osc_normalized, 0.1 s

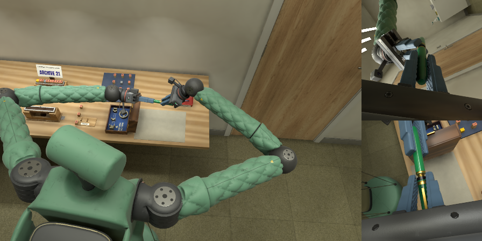R 641 -128 303, 0 68 -73, 100 0 0, 15. L 640 -66 294, 0 -100 0, 70 0 -71, 15. Camera -223 -296 1482, 55 4 -84, 17 -98 6

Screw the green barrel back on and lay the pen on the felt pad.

[0.000, 0.000, 0.000, 0.000, 0.000, 0.000, 1.00, 0.001, -0.009, 0.000, 0.000, 0.000, 0.000, 0.99]
